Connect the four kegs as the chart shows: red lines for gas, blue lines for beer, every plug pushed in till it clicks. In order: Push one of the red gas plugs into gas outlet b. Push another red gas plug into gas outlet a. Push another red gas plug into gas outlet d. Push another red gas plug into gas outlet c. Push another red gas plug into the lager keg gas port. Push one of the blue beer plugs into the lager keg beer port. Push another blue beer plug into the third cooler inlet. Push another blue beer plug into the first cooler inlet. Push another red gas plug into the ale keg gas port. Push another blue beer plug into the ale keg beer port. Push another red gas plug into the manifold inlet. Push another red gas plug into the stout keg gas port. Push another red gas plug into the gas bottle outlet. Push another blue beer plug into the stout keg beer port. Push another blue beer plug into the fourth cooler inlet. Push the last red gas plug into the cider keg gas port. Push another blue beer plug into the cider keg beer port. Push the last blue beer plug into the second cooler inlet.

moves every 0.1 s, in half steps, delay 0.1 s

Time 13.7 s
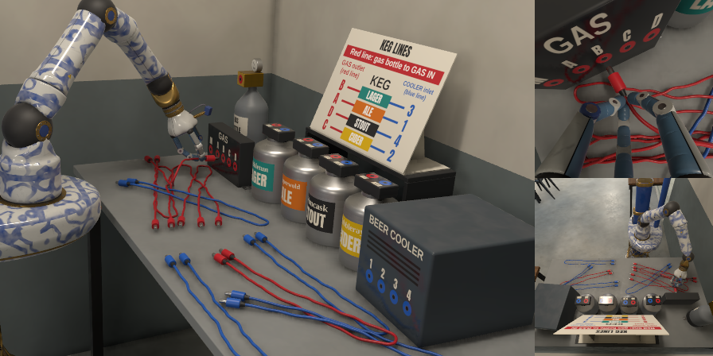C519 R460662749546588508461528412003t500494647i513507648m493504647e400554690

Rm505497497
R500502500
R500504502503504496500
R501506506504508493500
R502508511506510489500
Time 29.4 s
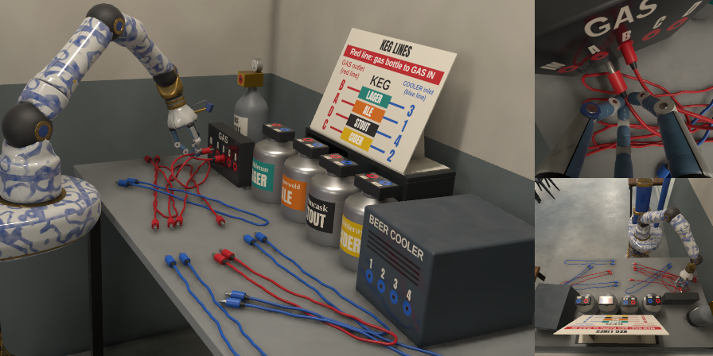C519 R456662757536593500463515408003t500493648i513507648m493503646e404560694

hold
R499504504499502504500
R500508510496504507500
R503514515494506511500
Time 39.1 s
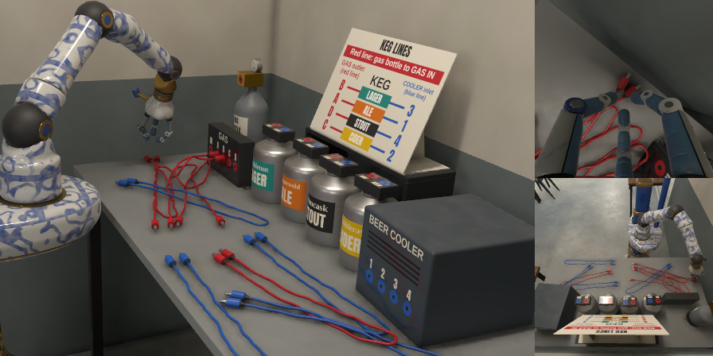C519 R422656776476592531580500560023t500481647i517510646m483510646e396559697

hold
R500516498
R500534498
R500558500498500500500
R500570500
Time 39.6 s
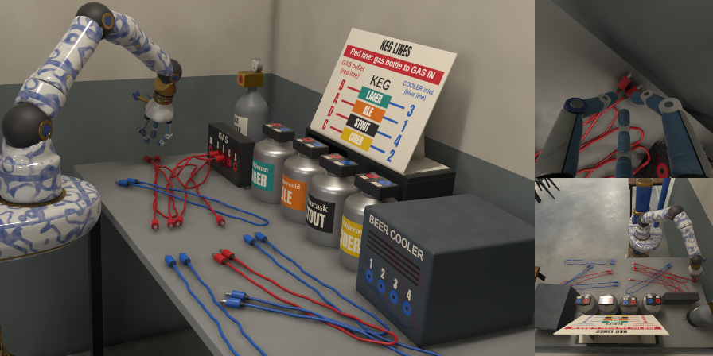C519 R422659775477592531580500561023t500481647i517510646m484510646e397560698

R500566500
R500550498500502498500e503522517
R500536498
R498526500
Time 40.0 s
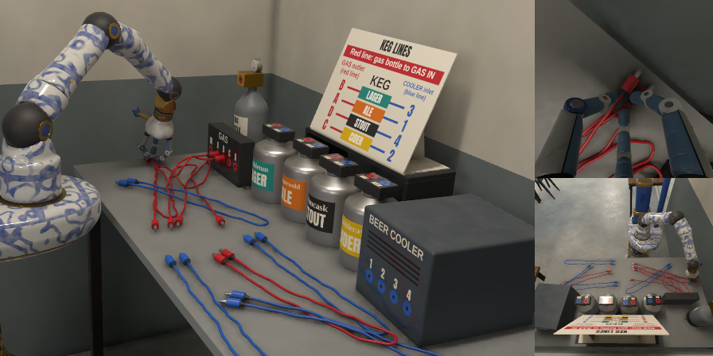C519 R422673775477593530580500560023t500481647i517510646m484510646e399566702

R500518502
R500514502m497501502
Ri499502501m495502503
R498508502i499503501m494503504
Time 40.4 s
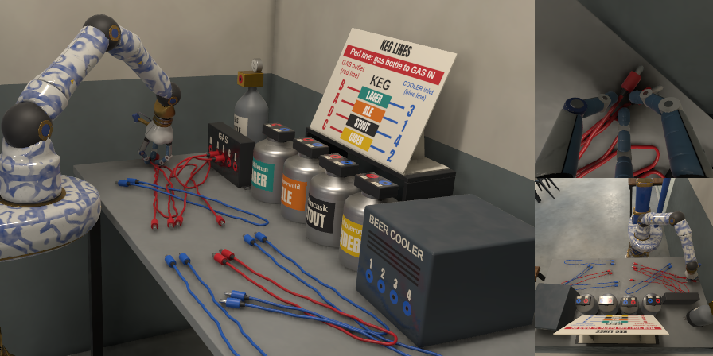C519 R422676775478593530580499560019t500481647i517507646m488508644e400568703

Rm492503505
R498508502i499504501
Ri498504501m491504505
Rt500505500i495500500m499500503
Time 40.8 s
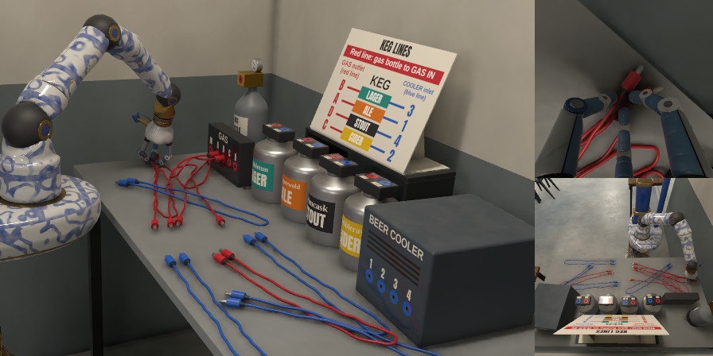C519 R422676775478593530580499560019t500481647i517508646m488508644e399568703

Ri495499500m500500503
Rt500505500i494498500m500499502
Rt500505500i495498500m500499502
Rt500505500i495498500m500499502
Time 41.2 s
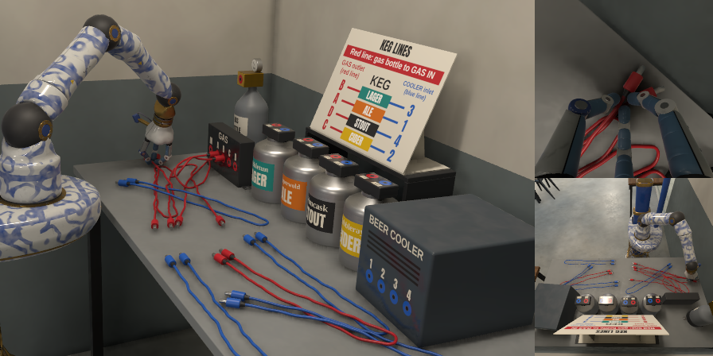C519 R422676775478593530580499560010t500485647i512507647m492506644e400568703

Rt500506499i494498499
Rt500507499i494497499m496501502
Rt500502499i494496499
Ri494496499
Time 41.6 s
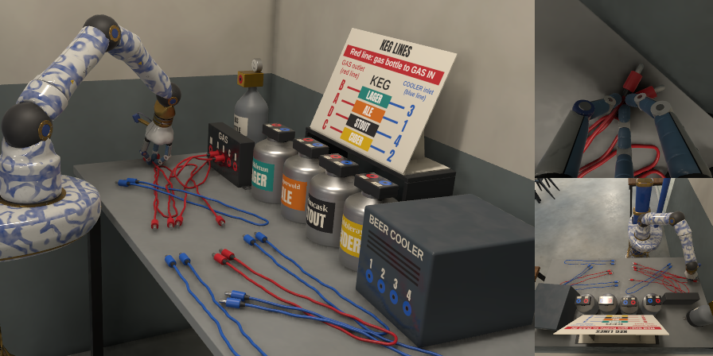C519 R422676775478593530580499560006t500487648i509506648m492506645e400568703

Ri493495499
Ri492496498
Rt500506498i494497497m499500501
Rt500510496i490495494m504497499
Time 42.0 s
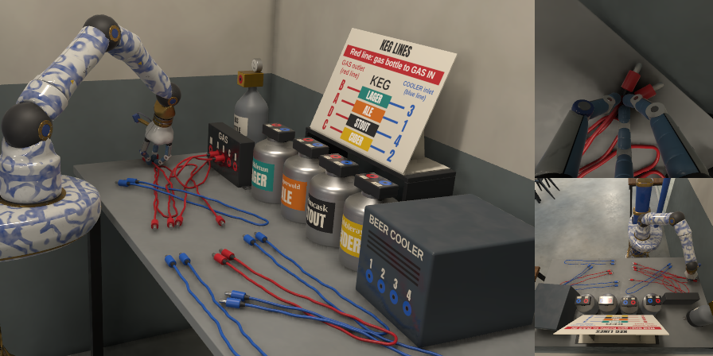C519 R422676775478593530580499560005t500486648i506503649m492506645e400568703

Rt500513494i487493490m508495496
R498502502i486492490
R498494502t500512494m507495496
R498476500
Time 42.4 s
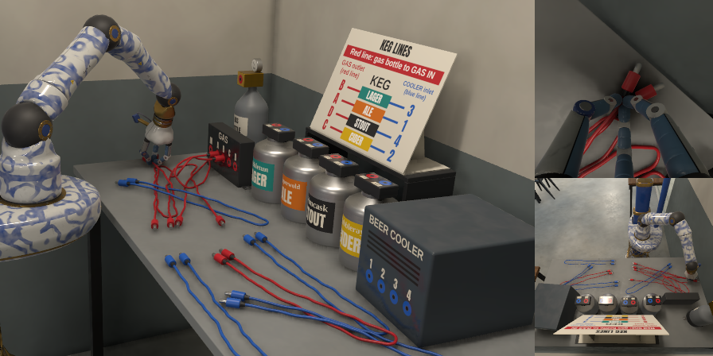C519 R422676775478593530580500560002t500488647i505504648m493505644e400568703

R500452498
R503434495t500509496i491493494m503497498
R504426489t500506497i494495496m500498500
R505434487t500507497
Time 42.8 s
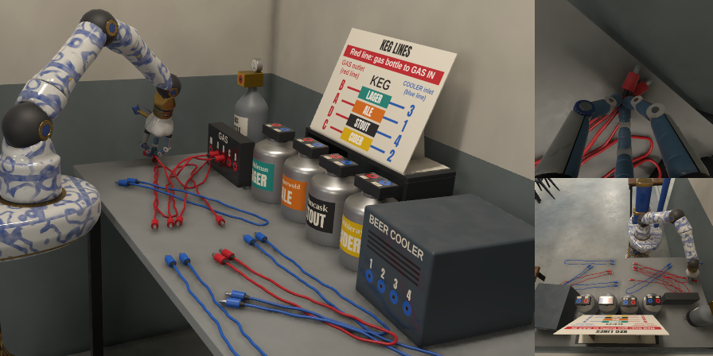C519 R422668775478593530580500560001t500489647i504504647m494505644e398563700

R504454491t500508496i492494495m502497499
R503474495t500507497i493495496m501498499
Ri494495496
hold
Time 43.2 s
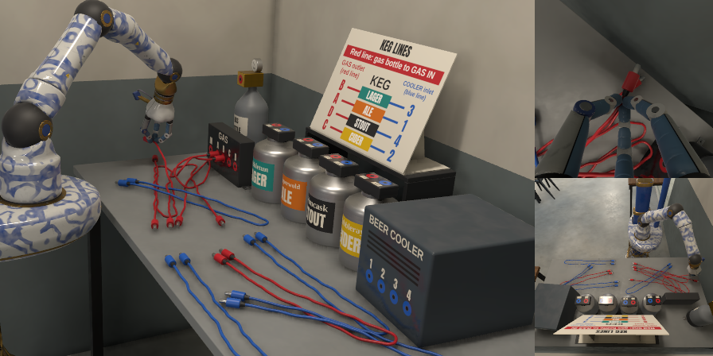C519 R423657773478593530580500560002t500488648i504504647m493505645e396558696

hold
hold
hold
hold
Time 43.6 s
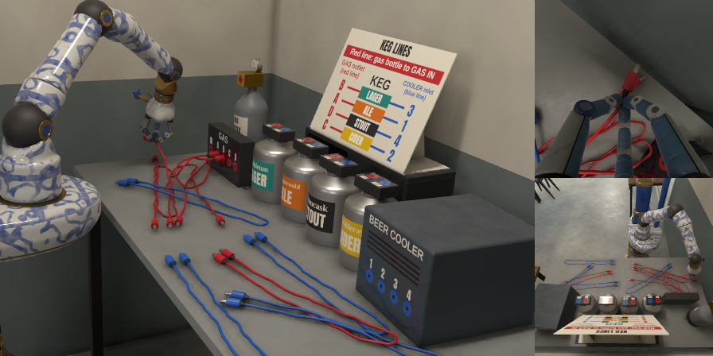C519 R423657773478593530580500560002t500488648i504504647m493506644e396558696

hold
hold
R502486498
R508472491500502502500
R528462471494522507500
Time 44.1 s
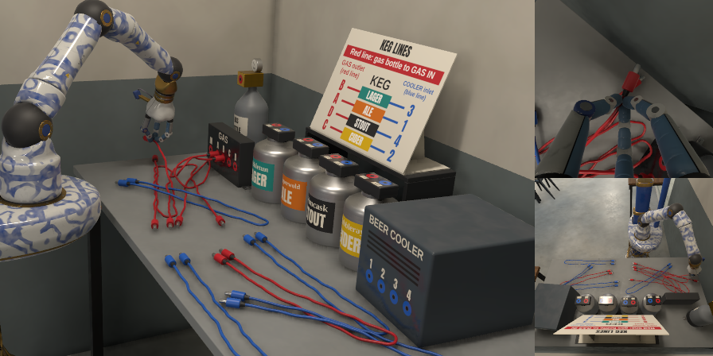C519 R423656773478593530580500560002t500488648i504504647m493506644e396557696

R551464449489546514500
R564478435485570515500
R566490434481586513500t500508496i492494495m503497499e485480485
R562498437482594507500t500509496i491493494m504496498e471482492
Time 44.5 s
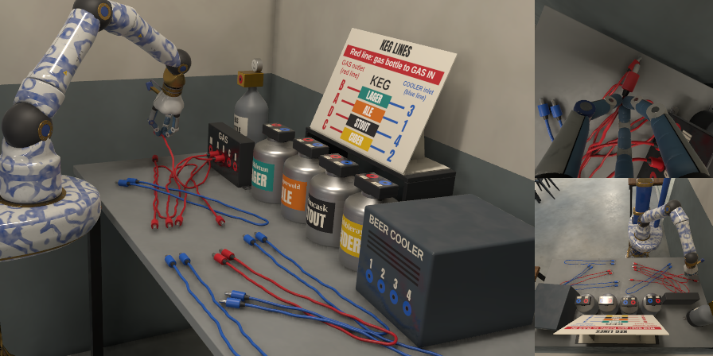C519 R431650765479593531591508540002t500488648i504504647m493506644e397553691

R557500440485596503500t500510495i490493493m505496497
R555500442490598498500i489492493m506495497
R554500444493596494500t500511495i488491492m507495496
R557500442500594490500
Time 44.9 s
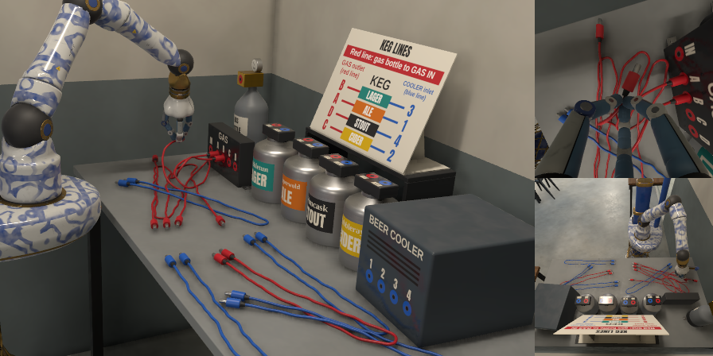C519 R445649750498596529592513464001t500489647i504504647m493505644e391549689

R562500437503590486500
R570508428504572478500t500511494
R573518431503550474500m507495496
R560542453500526478500
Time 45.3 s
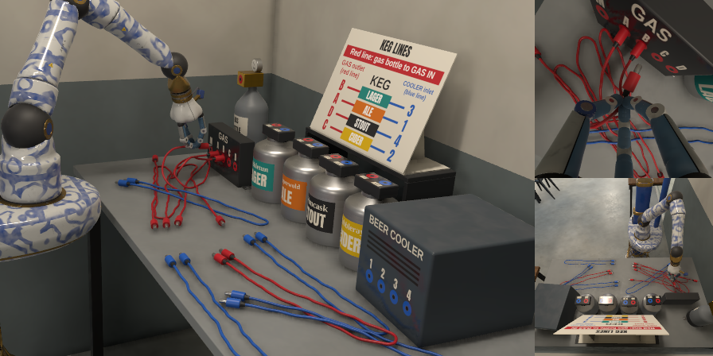C519 R459650737524594524554508416000t500489648i504504647m493505644e384547688

R541560480499510485500
R521554496
R508536500
R502518502
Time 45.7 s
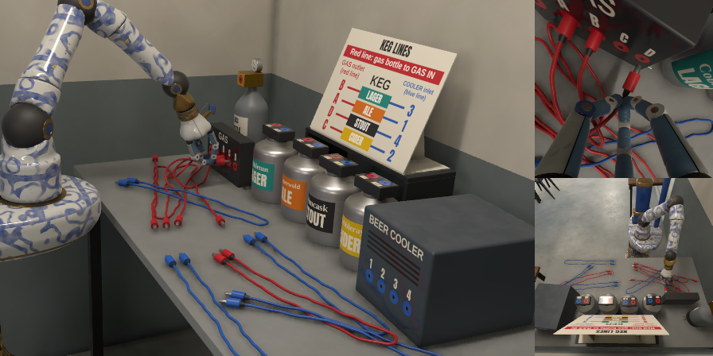C519 R469659731537591521544503410000t500489647i504504647m493505644e388551692

Rt500508496i491493494m504497498
Rt500506497i494495496m501499499
hold
hold
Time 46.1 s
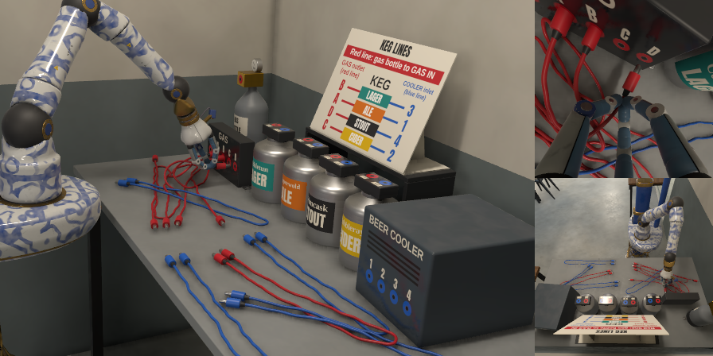C519 R470662731537590521544503410001t500489647i504504647m493505644e390552692

hold
Rt500505498i493495496m504499499
Rt500502500i497498499m499501502
Rt500504500i496497499m501500502
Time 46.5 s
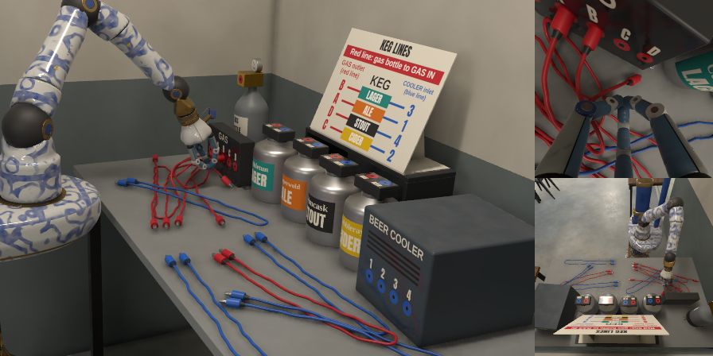C519 R469662731537590521544503410000t500491646i504503647m492504645e390552692

Rt500505500i496497499m502499501
Rt500498499i505502498m501500500
Rt500492499i510504498m496503500
Rt500489499i512505499m493505500
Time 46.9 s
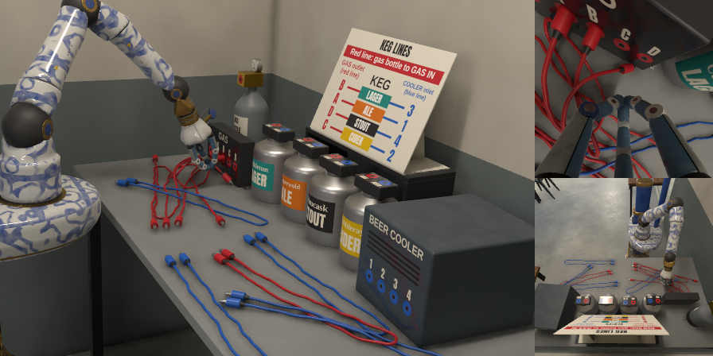C519 R469662731537590521544503410001t500492648i505504648m491505647e390552692

Ri509505500
Rt500496500
Rm498501500
R498498498
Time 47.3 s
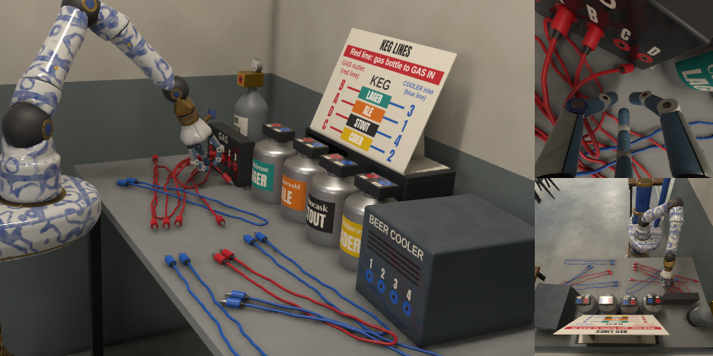C519 R469662731537590521544503410021t500481647i516509646m484509647e390552692

R495488497
R489472496
R477446493e454478487
R468422496498500502500e438472481
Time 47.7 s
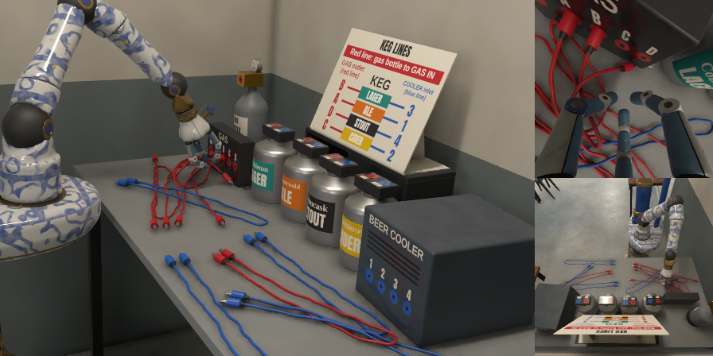C519 R468658730537590521545503410022t500481647i516510646m484509647e388550691

R459412520495498505500e435480487
R458414547493496507500
R458418567493496507500
R461428570492496509500
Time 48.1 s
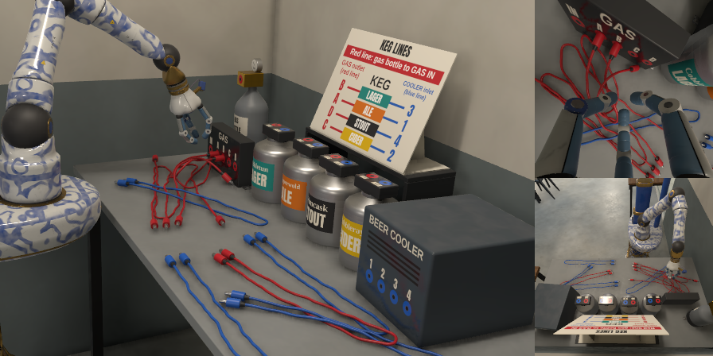C519 R459640736534592519546501411022t500481647i516510646m484509647e375546688

R470468557
R482512537495498503500
R490532520
R497528505
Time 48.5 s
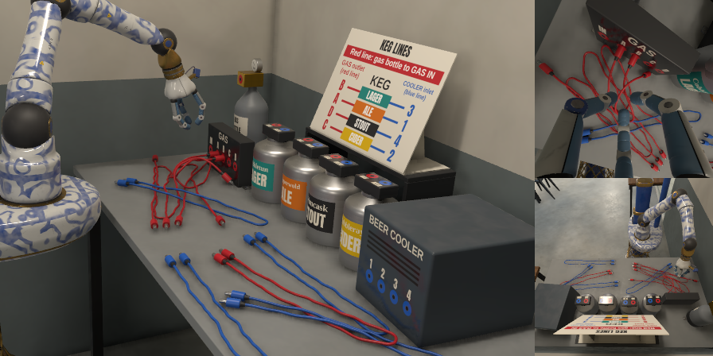C519 R454636746530594516548499412022t500481647i516510646m484509647e371549692

hold
R500504498
R500500500
hold
R500500498502502500500
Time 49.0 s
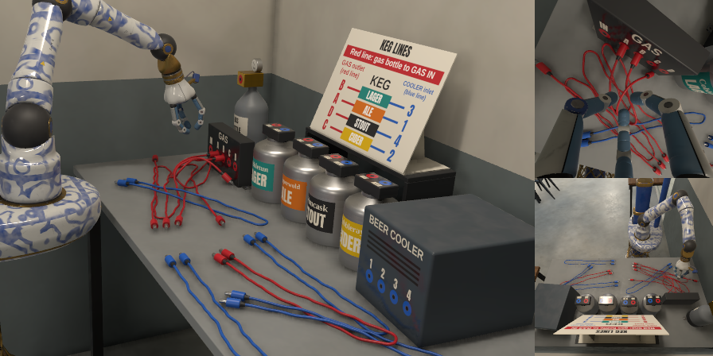C519 R454639746530594516548500412022t500481647i516510646m484509647e372550694

R504502493506508501500
R509506484514516503500
R514512472526530503500
R517516465540546506500
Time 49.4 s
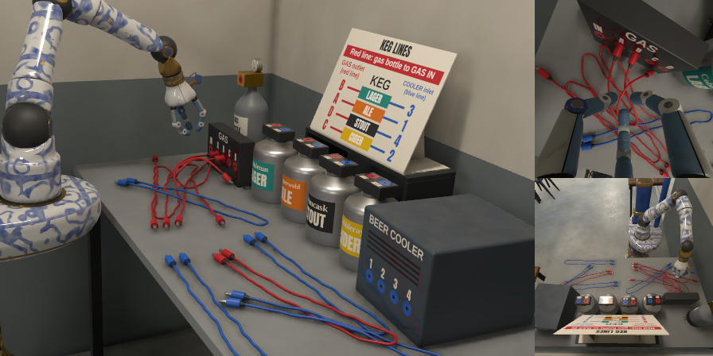C519 R455640744531593520540507409022t500481647i516510646m484509647e372549692

R518516461547554511500
R518516461552556517500
R518516463553554519500e554466435
R517514465551552520500e560474435
